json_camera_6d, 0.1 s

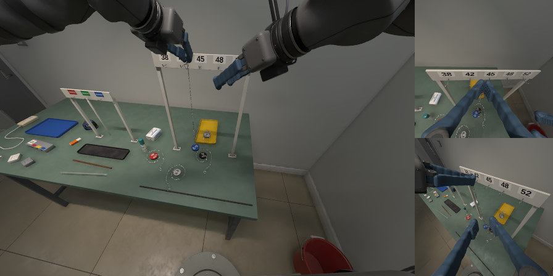R 46 -153 366, -48 1 88, 80 -42 44, 27. L -63 -249 418, 30 -13 95, 93 25 -26, 0. Camera 631, 0 -72 -69
{"right": {"position": [0.046, -0.153, 0.366], "rotation": [-0.370, -0.909, -0.190, 0.796, -0.416, 0.439], "gripper": 0.027}, "left": {"position": [-0.063, -0.249, 0.418], "rotation": [0.202, -0.960, -0.194, 0.932, 0.249, -0.264], "gripper": 0.000}}

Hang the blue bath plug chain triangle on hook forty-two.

{"right": {"position": [0.033, -0.154, 0.386], "rotation": [-0.352, -0.909, -0.225, 0.796, -0.417, 0.439], "gripper": 0.027}, "left": {"position": [-0.072, -0.253, 0.425], "rotation": [0.202, -0.960, -0.194, 0.932, 0.249, -0.264], "gripper": 0.000}}
